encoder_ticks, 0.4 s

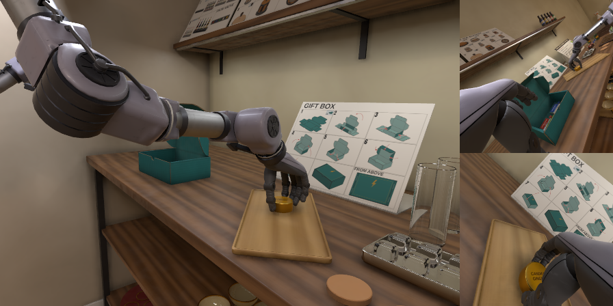R joints -4 39 85 34 -43 8, 468 -540 26, 5 -1 -100, 99 -15 5, 46, tips 15 16 124, 23 76 125, 5 78 125, -13 70 122, -33 70 109. L joints -10 14 138 56 -76 -34, 395 140 208, 25 -36 -90, -51 74 -44, 96, tips 15 12 123, 26 -106 124, 5 -107 126, -16 -106 122, -40 -103 103. Torso joints 658. Base. Camera -159 -817 266, 81 55 -18, 56 -83 1
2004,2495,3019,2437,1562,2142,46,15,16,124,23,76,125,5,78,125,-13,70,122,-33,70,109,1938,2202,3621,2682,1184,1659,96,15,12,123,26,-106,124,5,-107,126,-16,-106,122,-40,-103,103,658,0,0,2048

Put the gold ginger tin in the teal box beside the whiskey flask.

1966,2570,3130,2466,1513,2205,31,16,30,122,22,68,124,5,69,124,-13,69,122,-33,70,109,1938,2202,3621,2682,1184,1658,96,15,12,123,26,-106,125,5,-107,126,-16,-107,122,-40,-103,103,658,0,0,2048
